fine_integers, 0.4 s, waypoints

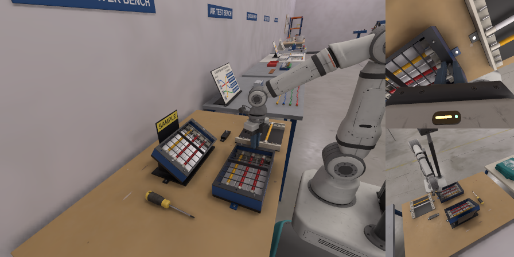R 372 49 74, -2 0 -100, -36 -93 0, 13. Base. Camera 186 752 532, 53 -71 -46, -82 -56 -8
37228,4875,7387,30879,-5703,-293,1288,0,0,0

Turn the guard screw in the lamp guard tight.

37241,4869,7359,31427,-1161,-298,1288,21,1,0
